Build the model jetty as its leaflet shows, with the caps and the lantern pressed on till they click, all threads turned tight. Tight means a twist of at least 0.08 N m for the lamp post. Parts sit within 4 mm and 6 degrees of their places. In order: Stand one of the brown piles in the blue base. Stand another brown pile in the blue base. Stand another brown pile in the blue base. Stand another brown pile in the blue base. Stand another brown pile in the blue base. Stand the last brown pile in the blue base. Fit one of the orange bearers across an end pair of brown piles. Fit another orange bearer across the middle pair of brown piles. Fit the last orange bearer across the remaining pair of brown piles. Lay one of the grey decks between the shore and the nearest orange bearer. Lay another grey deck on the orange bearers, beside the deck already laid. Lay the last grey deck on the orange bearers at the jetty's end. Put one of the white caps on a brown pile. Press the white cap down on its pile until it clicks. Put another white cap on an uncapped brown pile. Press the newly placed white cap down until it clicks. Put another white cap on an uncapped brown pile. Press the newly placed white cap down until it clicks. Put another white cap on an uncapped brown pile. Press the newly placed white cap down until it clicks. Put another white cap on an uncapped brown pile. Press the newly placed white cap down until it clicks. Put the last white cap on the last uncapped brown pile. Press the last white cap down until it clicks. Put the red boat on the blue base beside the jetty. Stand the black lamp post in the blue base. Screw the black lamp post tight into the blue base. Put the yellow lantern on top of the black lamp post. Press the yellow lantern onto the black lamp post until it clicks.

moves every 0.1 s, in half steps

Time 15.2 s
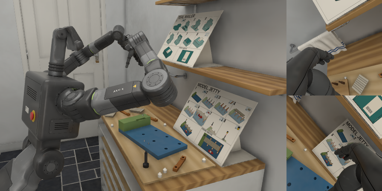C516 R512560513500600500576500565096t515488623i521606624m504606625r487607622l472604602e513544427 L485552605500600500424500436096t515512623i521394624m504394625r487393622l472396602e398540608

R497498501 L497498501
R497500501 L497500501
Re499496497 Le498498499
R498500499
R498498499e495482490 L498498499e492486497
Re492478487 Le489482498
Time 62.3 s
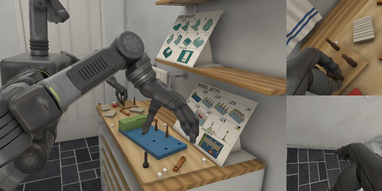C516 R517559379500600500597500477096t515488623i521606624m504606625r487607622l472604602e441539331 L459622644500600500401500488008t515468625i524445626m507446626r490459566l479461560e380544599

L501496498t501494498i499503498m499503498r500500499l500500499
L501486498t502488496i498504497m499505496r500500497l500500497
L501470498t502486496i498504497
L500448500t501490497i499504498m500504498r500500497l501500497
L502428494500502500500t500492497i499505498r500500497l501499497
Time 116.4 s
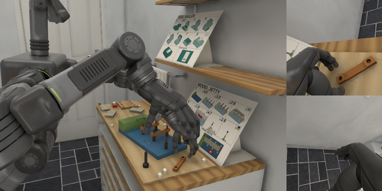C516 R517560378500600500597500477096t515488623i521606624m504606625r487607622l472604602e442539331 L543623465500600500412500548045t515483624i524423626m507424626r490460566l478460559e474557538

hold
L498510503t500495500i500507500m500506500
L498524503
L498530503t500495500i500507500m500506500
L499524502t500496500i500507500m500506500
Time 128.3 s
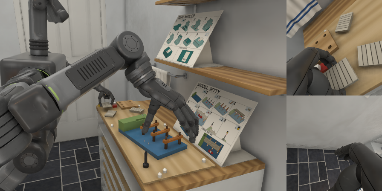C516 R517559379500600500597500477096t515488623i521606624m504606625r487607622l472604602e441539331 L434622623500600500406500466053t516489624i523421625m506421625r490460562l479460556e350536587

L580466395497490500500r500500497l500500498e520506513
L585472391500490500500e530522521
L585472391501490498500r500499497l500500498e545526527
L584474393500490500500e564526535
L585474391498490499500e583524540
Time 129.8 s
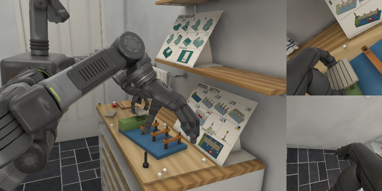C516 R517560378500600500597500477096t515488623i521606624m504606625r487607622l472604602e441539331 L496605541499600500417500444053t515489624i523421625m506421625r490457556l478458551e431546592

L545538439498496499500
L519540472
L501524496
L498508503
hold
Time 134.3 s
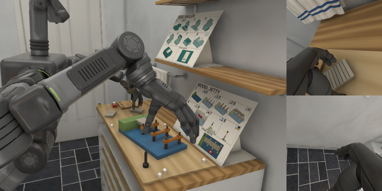C516 R517560379500600500597500477096t515488623i521606624m504606625r487607622l472604602e441539331 L487621612499600500459500409076t515499625i524408625m507408625r490460566l478461559e403548600

L495508529
L498502509500496500500
hold
hold
L500498500
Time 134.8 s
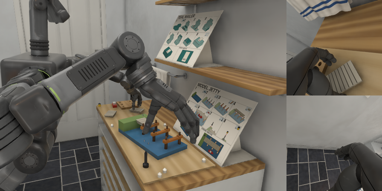C516 R517560379500600500597500477096t515488623i521606624m504606625r487607622l472604602e441539331 L487623616500600500462500408076t515499625i524408625m507408625r490460566l478461559e403548600

hold
L500498500
L501498498
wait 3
L500516497t500498500i500503500m500503500e508500499
L500532497t500496500i500505500m500505500e511504499
L501532498i500505500e511504499
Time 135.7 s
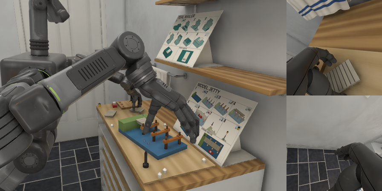C516 R517559378500600500597500477096t515488623i521606624m504606625r487607622l472604602e441539331 L487625615500600500462500408074t515498625i524409625m507409625r490460566l478461559e404548600

L500522500t500496500i500505500m500505500e508504499
Lt500496500i500505500m500505500
Lt499496500i500505500m500505500
Lt499496500i500505500m500505500
Lt500496500i500505500m500505500
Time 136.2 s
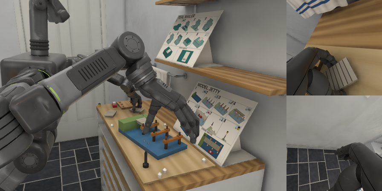C516 R517560378500600500597500477096t515488623i521606624m504606625r487607622l472604602e441539331 L487629615500600500462500408059t515492625i524418625m507417626r490460566l478461559e405549600

Lt500496500i500505500m500505500
Lt500501500i500505500m500505500
Lt500497500i500501500m500502500
Lt501489500i500503500m500504499r500499498l501500499
Lt501480498i499505499m500505498r500500497l501500497
L500496500i499507499m499507498
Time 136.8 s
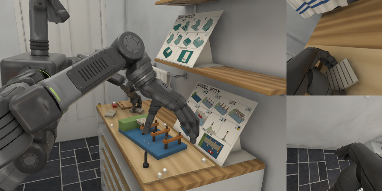C516 R517560378500600500597500477096t515488623i521606624m504606625r487607622l472604602e441539331 L487629615500600500462500408054t515490625i524421626m507421626r490460564l479460558e405549600

L501482496t501481498i499510499m499509498r500500497
L503464487500502500500m499511498r500500497l500500498
L514450453501508498500m500511498l501500498
L524444414500514500500m500510498r500500497l501499498
L533442386500520500500l500499498
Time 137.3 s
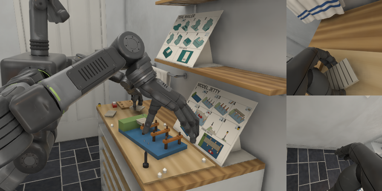C516 R517559379500600500597500477096t515488623i521606624m504606625r487607622l472604602e441539331 L489620607500600500457500410053t515489625i523421626m506421625r490460560l479460555e405547600

L533442376502520501500
L534444375500520500500r500499497l500500498e549490493
L536446373500520500500e563486488
L536456373499520502500e571488484
L536466366499522502500t500482498r499499499l500499499e581494477
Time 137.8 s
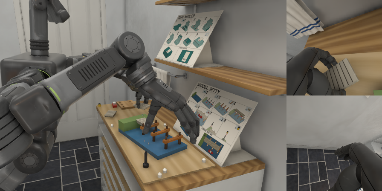C516 R517560378500600500597500477096t515488623i521606624m504606625r487607622l472604602e441539331 L498608576500600501443501418053t515489625i523421626m506421625r490459557l479460552e417545598

L536474366500522500500e586498471
L537478364500522500500e594498461
L536484366500520500500r500498499e598500452
L536490366499522502500e597502444
L535496367499522502500e593504436
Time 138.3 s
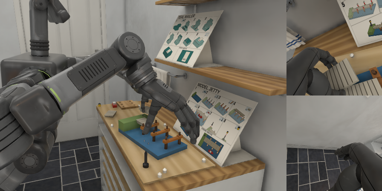C516 R517560378500600500597500477096t515488623i521606624m504606625r487607622l472604602e442539331 L506603546500600501430501429053t515489625i523421626m506421625r490458556l478459551e441545587

L535502367498522499500e591508426
L533520373498520499500e583514426
L528536393498518499500e568524429
L519544431e543526452
L507542472
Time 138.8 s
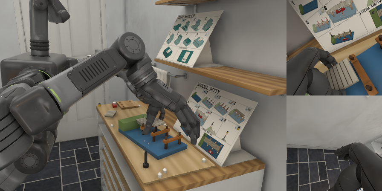C516 R517560378500600500597500476096t515488623i521606624m504606625r487607622l472604602e441539331 L514608516500600501419500442053t515489625i523421626m506421625r490457556l478459551e459549571

L498528499
hold
L497498500500502500500
L497498500
hold
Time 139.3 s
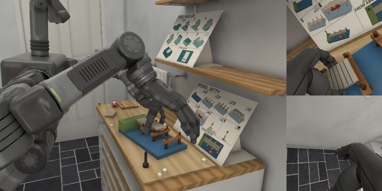C516 R517560378500600500597500477096t515488623i521606624m504606625r487607622l472604602e442539331 L515613514500600500418500443053t515489625i523421626m506421625r490457556l478459551e459551570

hold
hold
hold
L498498503
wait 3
L498498503497498500500
L498500503496496499500
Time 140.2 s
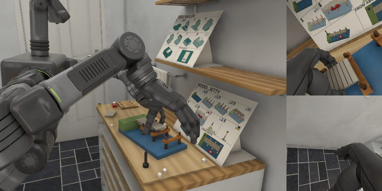C516 R517560378500600500597500477096t515488623i521606624m504606625r487607622l472604602e442539331 L515613514500600500418500442053t515489625i523421626m506421625r490457556l478459551e459551570

L498506503
L499512502
L499514502
L499510502
L499506502
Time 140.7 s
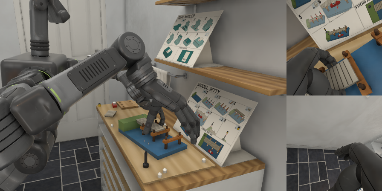C516 R517560378500600500597500477096t515488623i521606624m504606625r487607622l472604602e442539331 L515615515500600499419499441053t515489625i523421626m506421625r490457556l478459551e459553570

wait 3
Lt500491499i500505499m500505499
L499496502t500501500i500501500m500501500
Li500499500m500499500
Lt500501500i500498500m500498500
L499496502t500501500i500497500m500497500
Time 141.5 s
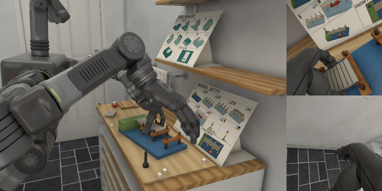C516 R517560378500600500597500477096t515488623i521606624m504606625r487607622l472604602e442539331 L515616515500600499419499441057t514492625i524420626m506420626r490457556l478459551e459553570

L499492502t500502500i500497500m500497500
L496476502t500507500i500491500m500491500r500501504l500501502
L492460507500502500500t501508500i500489500m500490500l500502505
L473446532500508500500t501505500r500502507e469466539
L448446563500516500500i500496500r500500504e435460571
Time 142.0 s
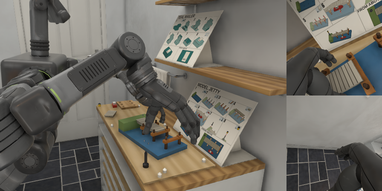C516 R517560378500600500597500477096t515488623i521606624m504606625r487607622l472604602e442539331 L513609516500600499418499443075t515499625i524408626m506409626r490458560l478460555e457549573

L426462592500522500500r500499503l501500502e396470594
L413486602500526500500r500500502e368486597
L408502608500528500500l500500502e346494590
L407508610500528500500l500500502e327496578
L411510608500528500500r500501501e316494560
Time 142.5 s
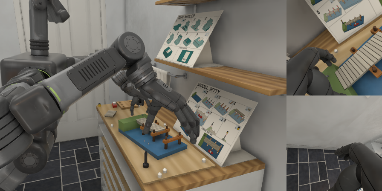C516 R517560378500600500597500477096t515488623i521606624m504606625r487607622l472604602e441539331 L493605541500600499408500462076t515499625i524408626m506408626r490459564l478461558e424545596

L409514609502528501500r500501501
L409522609502528501500r500501501l501500501
L409530607500528500500r500500501
L413534605500526500500r500500501
L415536606500526500500
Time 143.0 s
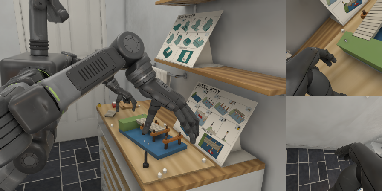C516 R517559378500600500597500477096t515488623i521606624m504606625r487607622l472604602e441539331 L471611567500600499401500485076t515499625i524408626m506408626r490460566l479461559e379543599

L415536606502528501500e382482463
L416536604500528500500e407482463
L422534596500526500500e437472471
L427530590501524498500e453474476
L446522569503520500500e475486486
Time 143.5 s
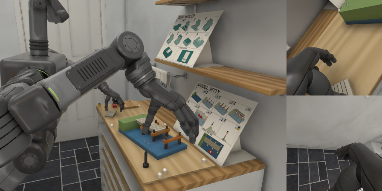C516 R517559378500600500597500477096t515488623i521606624m504606625r487607622l472604602e441539331 L451620591500600499400500506076t515499625i524408626m506408626r490460566l479461560e358537591

L461516550500514500500e480498490
L479510527500508500500e491498495
L491504511500504500500e498500499
hold
hold
